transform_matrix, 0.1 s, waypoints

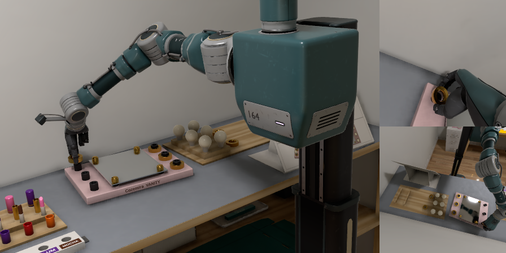R 233 -772 77, 0 0 -100, -30 -95 0, 41, tips 15 17 125, 24 72 126, 7 73 125, -10 43 56, -22 42 51. Base. Camera 767 718 677, -53 -79 -32, -82 57 -7
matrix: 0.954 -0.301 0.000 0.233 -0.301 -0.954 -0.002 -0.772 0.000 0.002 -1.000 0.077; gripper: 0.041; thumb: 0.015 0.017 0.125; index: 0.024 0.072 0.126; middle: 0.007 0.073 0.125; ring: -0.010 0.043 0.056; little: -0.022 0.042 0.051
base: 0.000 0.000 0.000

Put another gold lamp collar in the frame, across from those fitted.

matrix: 0.956 -0.294 0.004 0.232 -0.294 -0.956 0.000 -0.773 0.003 -0.001 -1.000 0.077; gripper: 0.027; thumb: 0.017 0.029 0.123; index: 0.023 0.066 0.124; middle: 0.006 0.068 0.124; ring: -0.010 0.042 0.056; little: -0.021 0.041 0.051
